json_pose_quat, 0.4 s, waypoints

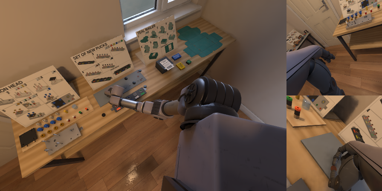R 537 -392 4, 1 0 -100, 94 -34 0, 5, tips 15 31 108, 22 58 110, 5 43 66, -12 41 58, -27 39 53. L 320 310 187, 0 0 -100, -100 0 0, 96, tips 15 12 123, 26 -105 124, 5 -106 125, -16 -106 122, -40 -102 103. Base. Camera 176 -61 865, 11 -43 -89, -97 -25 0
{"right": {"position": [0.537, -0.392, 0.004], "rotation": [0.000, 0.819, 0.574, 0.004], "gripper": 0.005, "thumb": [0.015, 0.031, 0.108], "index": [0.022, 0.058, 0.110], "middle": [0.005, 0.043, 0.066], "ring": [-0.012, 0.041, 0.058], "little": [-0.027, 0.039, 0.053]}, "left": {"position": [0.320, 0.310, 0.187], "rotation": [0.000, -0.707, 0.707, 0.000], "gripper": 0.096, "thumb": [0.015, 0.012, 0.123], "index": [0.026, -0.105, 0.124], "middle": [0.005, -0.106, 0.125], "ring": [-0.016, -0.106, 0.122], "little": [-0.040, -0.102, 0.103]}, "base": [0.000, 0.000, 0.000]}

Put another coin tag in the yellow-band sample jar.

{"right": {"position": [0.522, -0.392, 0.024], "gripper": 0.000, "thumb": [0.016, 0.035, 0.107], "index": [0.022, 0.055, 0.108], "middle": [0.005, 0.044, 0.065], "ring": [-0.011, 0.041, 0.058]}}
